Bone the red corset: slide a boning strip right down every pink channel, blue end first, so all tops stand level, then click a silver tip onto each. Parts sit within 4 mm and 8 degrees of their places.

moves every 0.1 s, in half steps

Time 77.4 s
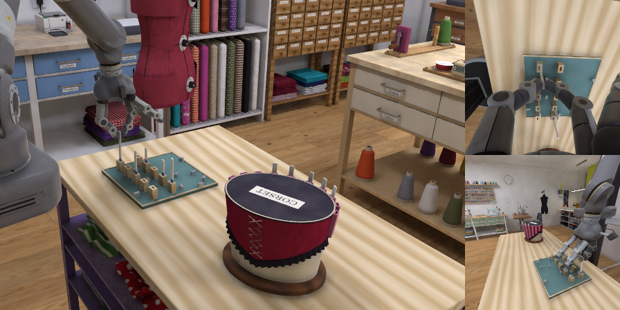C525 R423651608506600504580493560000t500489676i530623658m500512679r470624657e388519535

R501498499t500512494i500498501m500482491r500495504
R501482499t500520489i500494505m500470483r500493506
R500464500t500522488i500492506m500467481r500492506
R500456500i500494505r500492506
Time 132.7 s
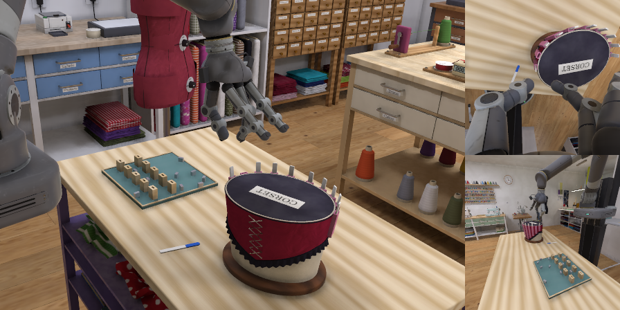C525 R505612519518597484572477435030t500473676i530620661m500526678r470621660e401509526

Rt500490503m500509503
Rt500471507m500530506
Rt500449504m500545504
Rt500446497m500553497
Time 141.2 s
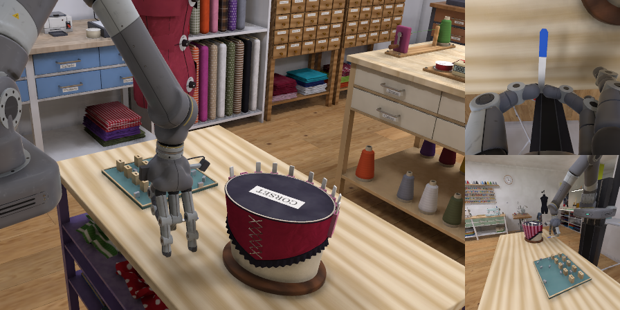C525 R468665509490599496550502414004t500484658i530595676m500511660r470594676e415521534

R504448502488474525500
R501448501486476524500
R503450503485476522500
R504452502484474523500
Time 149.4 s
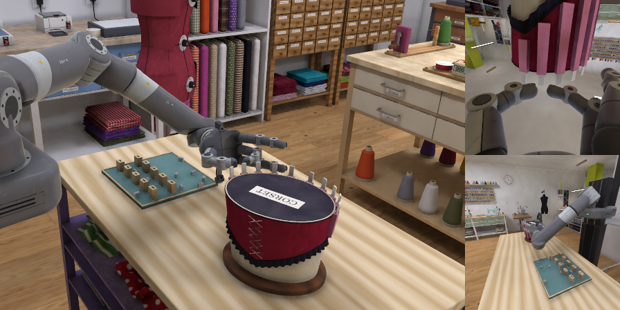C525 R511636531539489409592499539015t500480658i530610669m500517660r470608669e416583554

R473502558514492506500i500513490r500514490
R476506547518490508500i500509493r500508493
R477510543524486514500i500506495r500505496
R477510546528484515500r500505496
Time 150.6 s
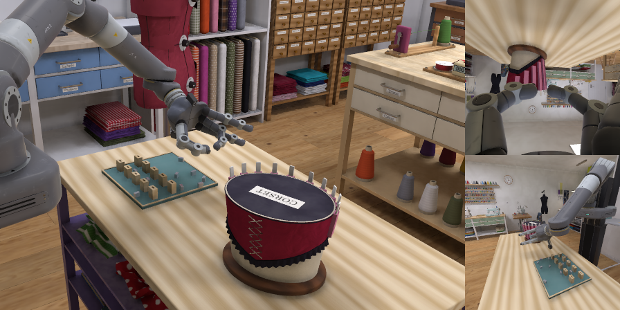C525 R493646569558551437574500567015t500479658i530625657m500518660r470625657e405550551

R469520564525484523500
R469520564523482525500
R472520564523482525500
R472520564522484526500
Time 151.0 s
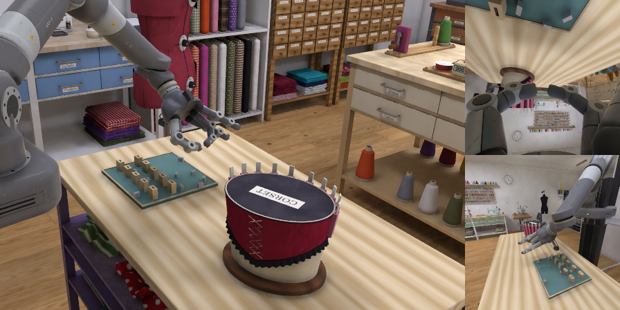C525 R486651584554571455565500576015t500479658i530625657m500518660r470625657e408543548

R472520564522484526500
R472522564520482528500
R472522564519482529500
R474522563519484529500
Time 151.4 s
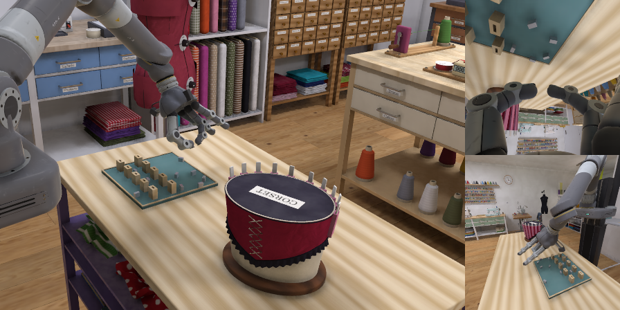C525 R479656599543586472554500584015t500479658i530625657m500518660r470625657e414540546

R474522560519484529500
R477522557517482530500
R478522553516482532500
R483520549516484532500
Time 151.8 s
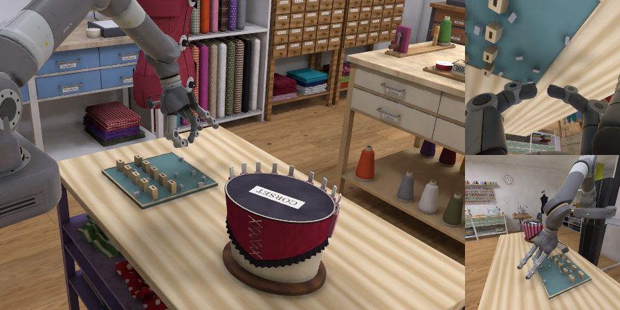C525 R473661613525596488543500590015t500479658i530625657m500518660r470625657e424542544

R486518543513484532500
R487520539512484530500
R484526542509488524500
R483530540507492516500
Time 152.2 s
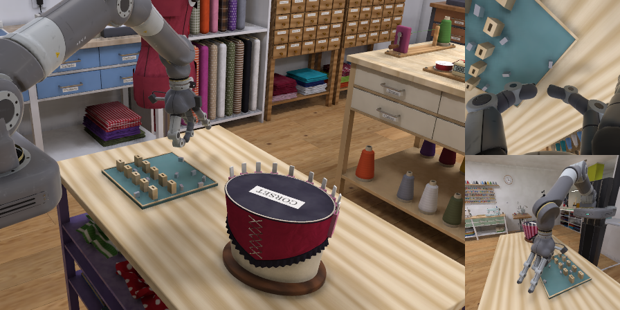C525 R470665623506600497532500595015t500479658i530625657m500518660r470625657e434549543

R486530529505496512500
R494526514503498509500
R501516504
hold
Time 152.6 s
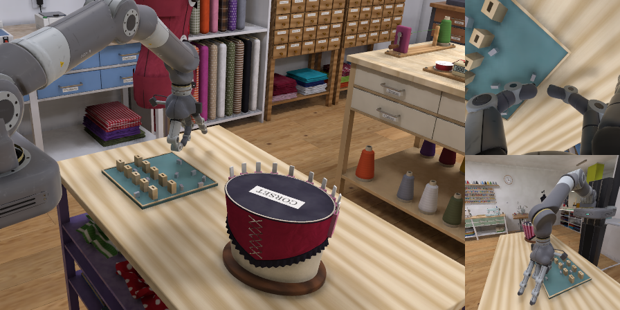C525 R468671627500600499530501595015t500479658i530625657m500518660r470625657e436558545

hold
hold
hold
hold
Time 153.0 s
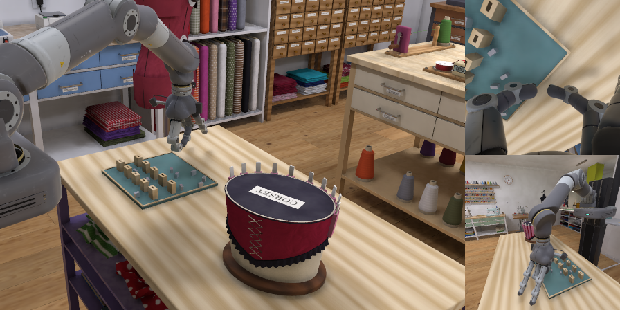C525 R468671627500600500530500595015t500479658i530625657m500518660r470625657e437557545

hold
R500488500t500499500m500501500
R499478499500504500500
R496476490500516500500
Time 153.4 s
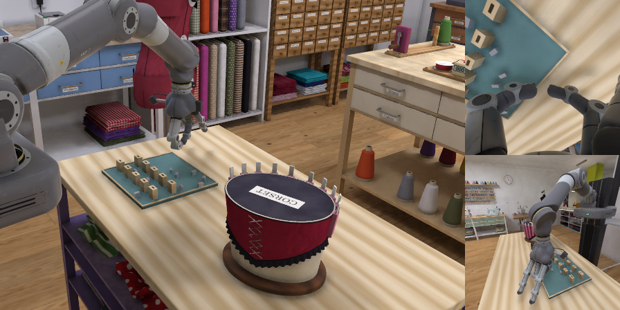C525 R468669627500600500530500595016t500479658i530625657m500518660r470625657e436556544

R495480480500528500500
R495486477500532500500
R496492479500534500500
R495498474500534500500
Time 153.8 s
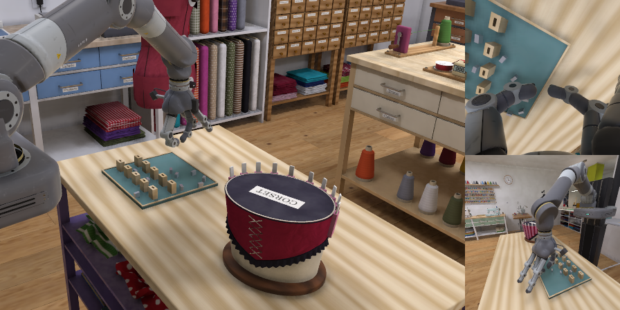C525 R466665623500600500552500585017t500478658i530625657m500519661r470625657e435548543

R494500470500534500500
R494502470500534500500
R493504469500534500500
R493504471500534500500
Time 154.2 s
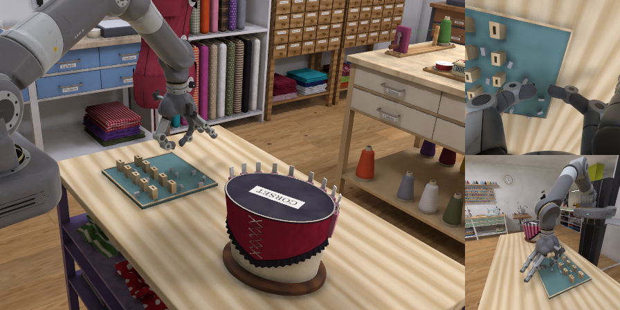C525 R465666616500600500573500568017t500478658i530625657m500519661r470625657e433541541

R494504476500534500500
R494508476499534501500
R495516477499532501500
R498518483500524500500
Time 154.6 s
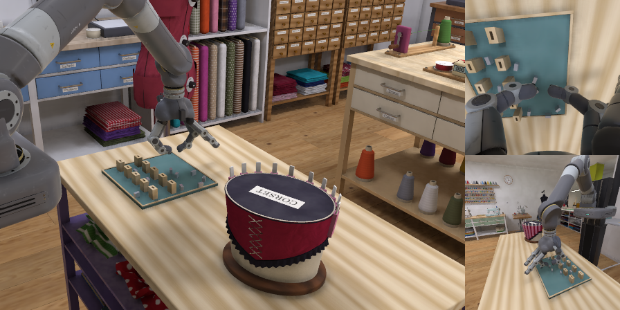C525 R463668611500600500588500547017t500478658i530625657m500519661r470625657e431538540

R497518491500516500500
R500512497500508500500
hold
R500500500
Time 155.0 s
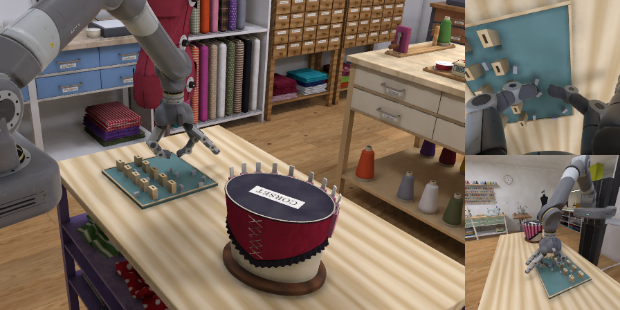C525 R463671610500600500592500540017t500478658i530625657m500519661r470625657e431539541

hold
R500498500
R500486500
R499470499
R500448500
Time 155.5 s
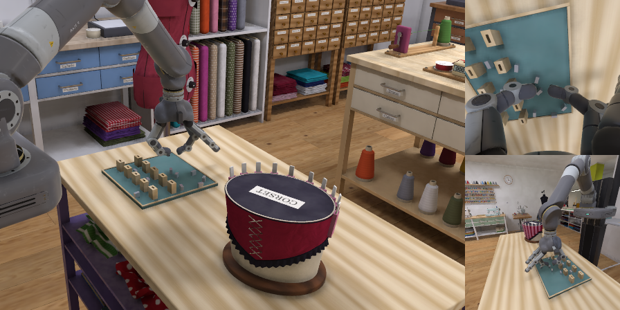C525 R463668610500600500592500540017t500478658i530625657m500519661r470625657e430537540

R500436500
R500444500
R499462499
R500482500
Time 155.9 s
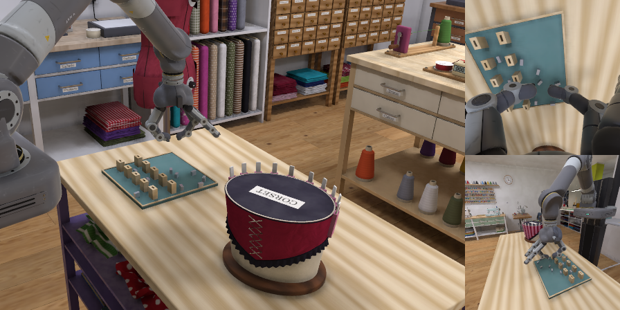C525 R463656610500600501592500540017t500478658i530625657m500519661r470625657e428530536

hold
hold
Rm500501500
Rt500492508m500509507
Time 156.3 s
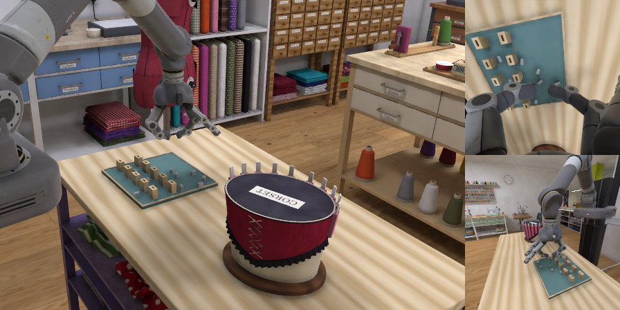C525 R463656610500600500592500540017t500478658i530625657m500519661r470625657e428530536

Rt500473518m500530518
Rt500448520m500548519
Rt500442511m500555510
Rt500454501m500537501
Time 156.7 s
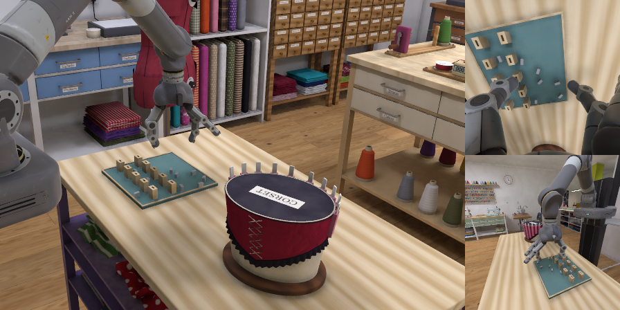C525 R463656610500600500592500540090t500444679i530625657m500558681r470625657e428530536

Rm500524496
Rt500489496
Rt500496498
Rt500502499m500496500
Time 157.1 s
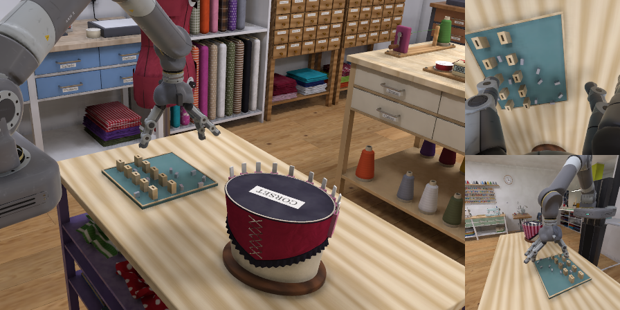C525 R463656610500600500592500540152t500409676i530625657m500590678r470625657e428530536

R499492499500504500500t500511500m500488500
R499488496500510500500t500511500m500488500
R497502491500518500500t500510499m500490499
R496524487499524499500t500508499m500489499
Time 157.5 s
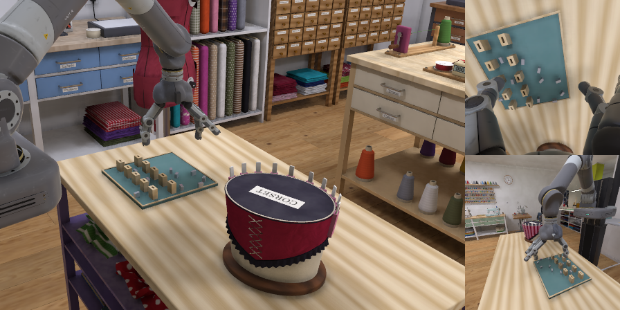C525 R463654609500600500594500533133t500420676i530625657m500576678r470625657e427529536

R495542486500526497500t500507500m500489500
R495548488501524499500t500506500m500488500
R497538491500516500500t500507500m500487500
R502524496500508500500t500507499m500488500
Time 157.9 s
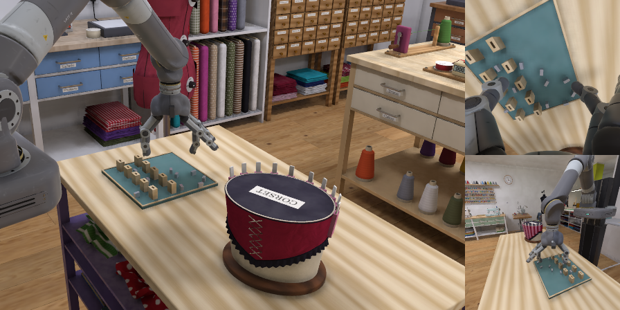C525 R462664606501600500599499517110t500428676i530625657m500561678r470625657e426532539

R499512499t500508499m500488500
R499502499t500508499m500488500
Rt500509500m500488500
Rt500510500m500488500
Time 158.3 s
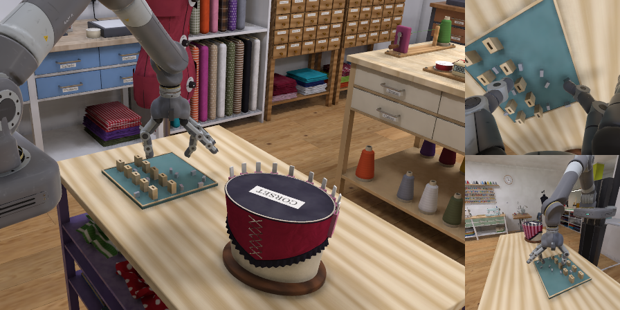C525 R462665606501600500599499515086t500437675i530625657m500547678r470625657e426533539

Rt500510500m500488500
Rt500510500m500488500
Rt500510500m500488500
Rt500512500m500488500
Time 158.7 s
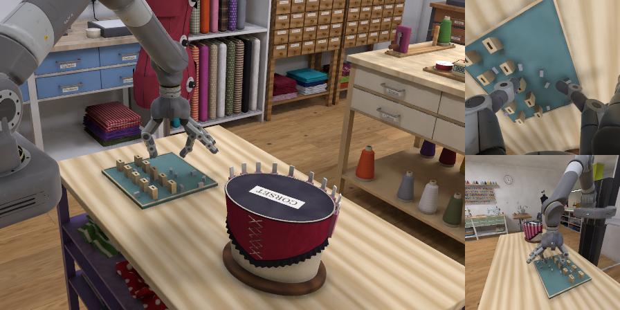C525 R462665606501600500599499515060t500448676i530625657m500532678r470625657e426533539

Rt500512500m500488500
Rt500512500m500495500
Rt500512500m500495500
Rt500512500m500497500
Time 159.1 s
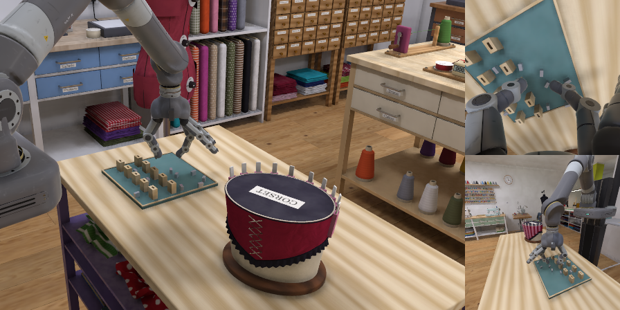C525 R462665606501600500599499515037t500462676i530625657m500522678r470625657e426533539

Rt500512500
Rt500512500
Rt500501500i500499501m500496499r500499500
Rt500502499i500494505m500492498r500495504
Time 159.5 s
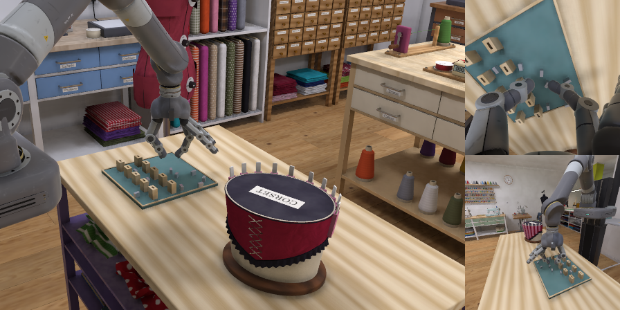C525 R462665606501600500599499515022t500474676i530625657m500519678r470624657e426533539

R500502500t500501500i500501500m500499500r500501499
R500512500t500505499i500499501m500498499r500500501
R500524500t500502500i500503497m500504501r500503498
R500536500t500499500m500502500r500501499
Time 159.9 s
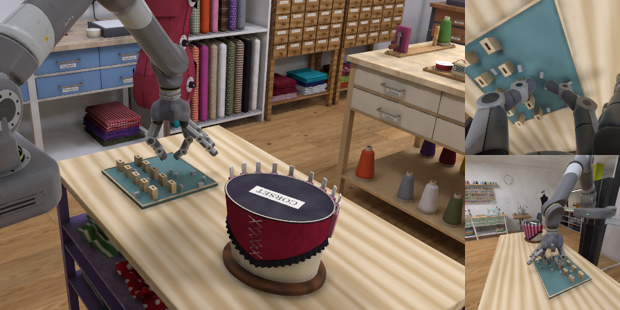C525 R462668606501600500599499515017t500476675i530623658m500516677r470624658e427534540

R499544499t500502499i500498501m500497499r500498501
R499540499t500499500i500501499m500501500r500500499
R500532500t500503499i500499502m500497499r500499501
R500522500t500504499i500496504m500495498r500495504
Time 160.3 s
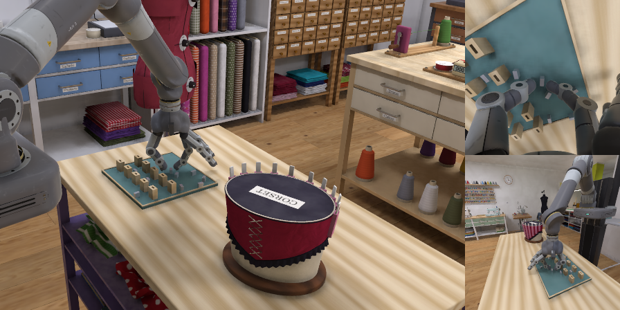C525 R462676606501600500599499516017t500476675i530624658m500516677r470623657e428540542

R500516500i500492506r500492506
Ri500492506m500496499r500492506
Rt500502500i500492506r500492506
Rt500502500i500492505r500492505
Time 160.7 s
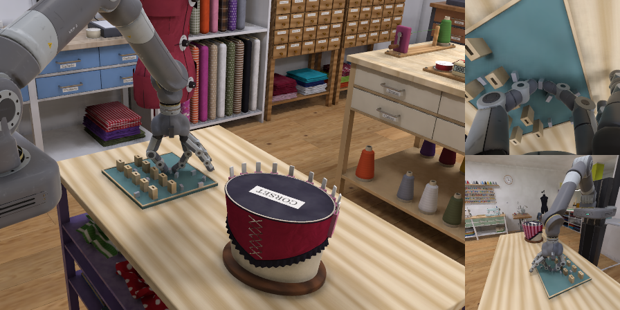C525 R462678606500600500599500515009t500479674i530615665m500511675r470614665e428541543

Rt500499502i500510492m500509503r500510492
hold
Rt500500502m500501502
R500504500t500503501m500497501
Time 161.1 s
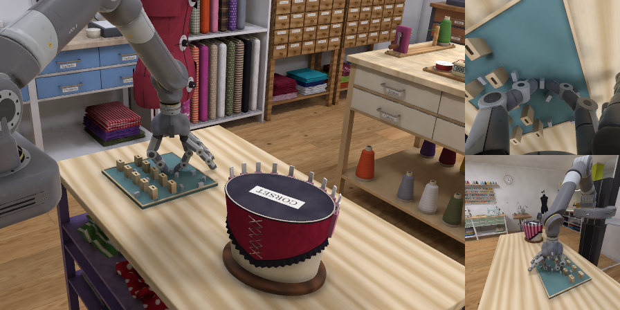C525 R462678606500600500599500515016t500479675i530623658m500518678r470623658e428541543

Rt500504500m500496500
Rt500505500m500495500
Rt500505500m500495500r500501500
Rt500505500m500495500
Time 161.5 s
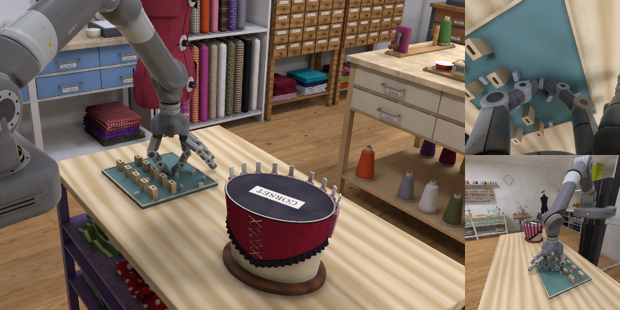C525 R461678606500600500599500516008t500481676i530624657m500512678r470625656e428541542

Rt500506500m500498500
Rt500504498m500495497
Rt500510496i500494505m500485493r500496504
Rt500516492i500493506m500477488r500492507
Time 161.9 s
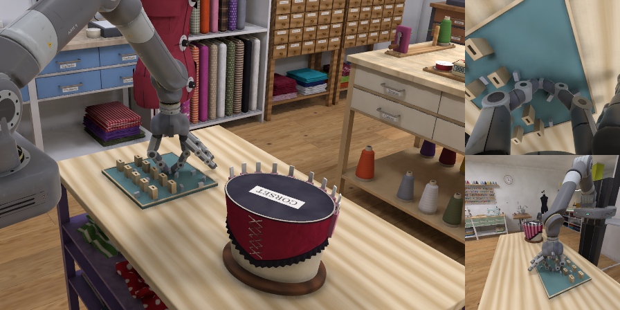C525 R461678606500600500599500516004t500482676i530623658m500509677r470624657e428541542

R506504500t500518492i500492506m500477488r500491507
R504494499t500518492i500492506r500492507
R503476500i500492506m500477488r500492506
R501448499t500516493i500492505r500492505
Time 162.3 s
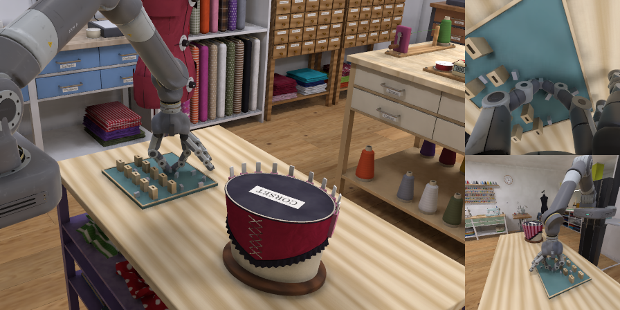C525 R462676606500600500599500515002t500483675i530613666m500509677r470614666e428539542

R506430492500502500500i500492505r500492505
R524428470500504500500i500492505r500493504
R543436446500508500500i500492505r500492504e520444457
R553444434499510501500i500492504r500493504
